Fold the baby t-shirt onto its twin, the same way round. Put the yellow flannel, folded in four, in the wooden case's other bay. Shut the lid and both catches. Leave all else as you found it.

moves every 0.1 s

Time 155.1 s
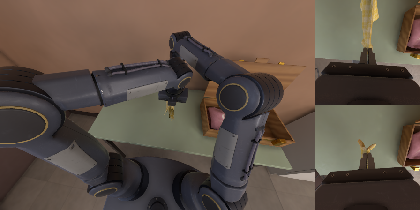C551 R522600367501600506598500482002e547541290 L515600331505596527598500482004e447528274

hold
hold
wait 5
R502504500 L502504500
R505510502 L505510502
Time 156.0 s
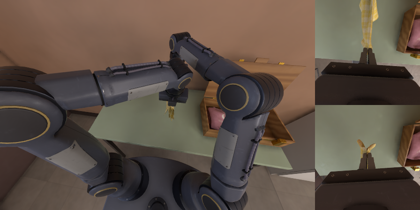C551 R523601368501600506598500482002e548541290 L516601331505596527598500482004e448528274

R509516504501500499500 L509516504
R511519505 L511519505
R511521505 L511521505
R511521504501500500500 L511521505
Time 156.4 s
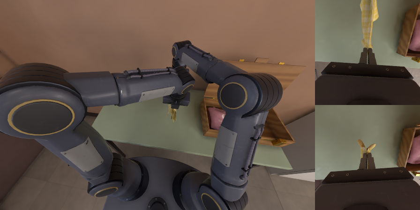C551 R527610370502600507598500482002e549542291 L520610334504596527598501483004e454529277

R511521504 L512521504
R510520505501500500500 L511520504
R508517504 L509517504
R506512502501500500500 L506512503
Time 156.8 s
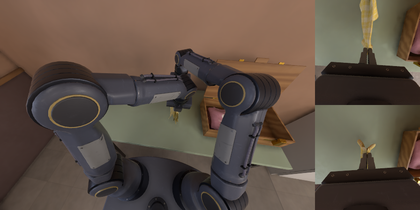C551 R531618372502600508598500482002e551543293 L525618336504596527598501483004e462530280

R503505500 L503505501
hold
hold
hold
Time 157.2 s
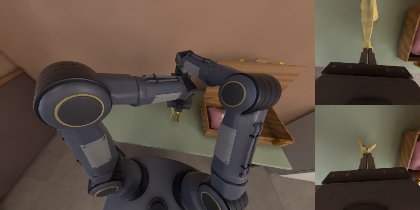C551 R532619372502600509598500482002e551543293 L525619336505596527598500483004e463530281

hold
hold
B500496500
B500488500
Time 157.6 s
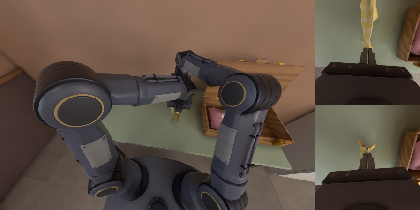C551 R532619372502600509598500482002e551543293 L526619336505596527598500482004e463530281

B499478500
L502500498 B499468500
B499461500
B499454500
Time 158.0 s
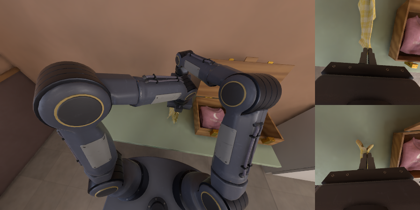C551 R532619372502600509598500482002e549543294 L526619336505596527598500482004e461530281

B499446500
B499441499
B498437499
B498434500
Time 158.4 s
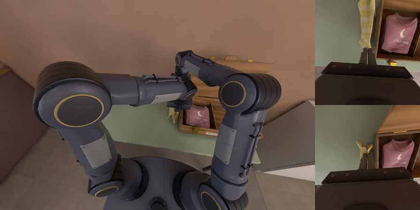C551 R532619372502600509598500482002e548543294 L525619336504596527598500482004e459530282

B499433500
B499430500
B498433499
B498436499
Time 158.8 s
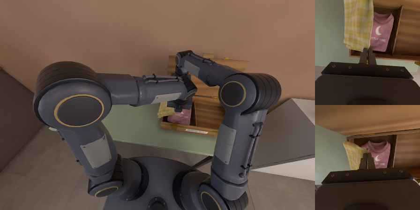C551 R532619372502600509598500482002e547543294 L525619336504596527598500483004e459530282

R498499499 B499439500
B499444500
B499449500
B499457500
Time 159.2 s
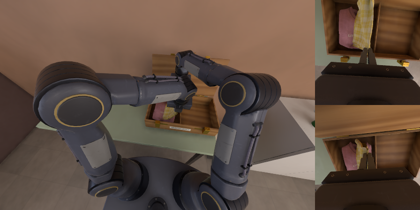C551 R531619372501600509598500482002e548543294 L525619336504596527598501483004e460530281

B499464500
B499472499
B499482499
B500492500
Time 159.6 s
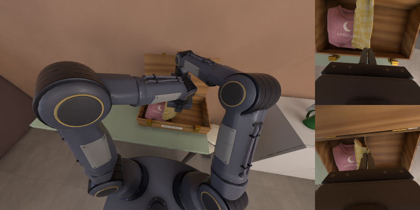C551 R531619372501600509598500482002e550543294 L525619336504596527598501483004e462530281

hold
hold
hold
hold
